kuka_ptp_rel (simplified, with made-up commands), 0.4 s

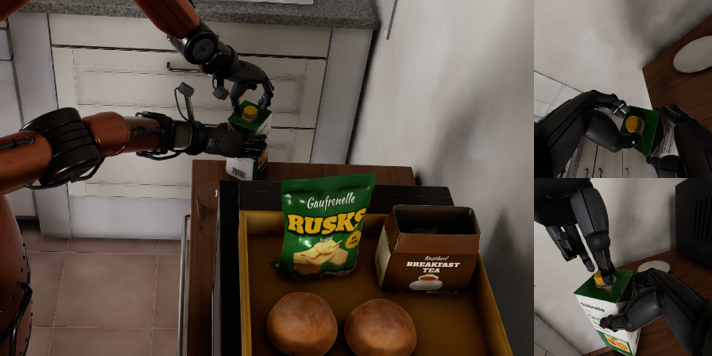R joints -35 105 19 44 37 -45 16, 572 360 1010, 46 78 -43, 85 -52 -2, 59, tips 13 4 105, 18 75 106, 4 76 106, -10 75 102. L joints -4 45 -33 99 11 -8 -5, 578 369 1070, 8 5 -100, -90 -42 -10, 37, tips 12 -14 104, 22 -63 105, 6 -64 105, -8 -34 50. Torso joints 293. Camera 463 -847 2019, 10 73 -68, 99 -5 9

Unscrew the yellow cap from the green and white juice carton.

R: PTP_REL {A1 1.09, A2 -5.11, A3 -0.24, A4 9.55, A5 0.87, A6 -3.85, A7 -0.02}
R: GRIP(43.8)
R: SET_thumb({thumb_x 0.4, thumb_y 5.1, thumb_z -4.0})
R: SET_index({index_x 0.8, index_y -4.0, index_z -0.9})
R: SET_middle({middle_x -0.1, middle_y -2.1, middle_z -0.6})
R: SET_ring({ring_x 0.4, ring_y -1.1, ring_z 0.0})
L: PTP_REL {A1 -3.34, A2 -2.68, A3 -2.68, A4 0.24, A5 0.87, A6 7.22, A7 0.03}
L: GRIP(38.3)
L: SET_thumb({thumb_x 0.0, thumb_y -2.4, thumb_z 0.6})
L: SET_middle({middle_x -0.7, middle_y 2.4, middle_z -0.2})
L: SET_ring({ring_x 0.0, ring_y -0.3, ring_z 2.7})
